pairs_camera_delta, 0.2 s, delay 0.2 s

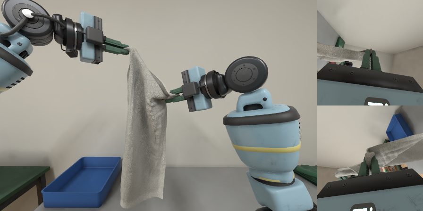R 34 -25 396, -72 18 67, 18 98 -6, 9. L -109 -179 393, 77 -4 64, 3 -100 -9, 5. Base. Head 0 6. Camera 585, 0 -100 -10

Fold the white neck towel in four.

R: position x=+0 y=+0 z=+0 rotation rx=+0.1 ry=+0.0 rz=-0.1 grip=+25 | L: position x=+0 y=+0 z=+0 grip=-5 | base forward=+0 left=+0 turn_left=+0.0
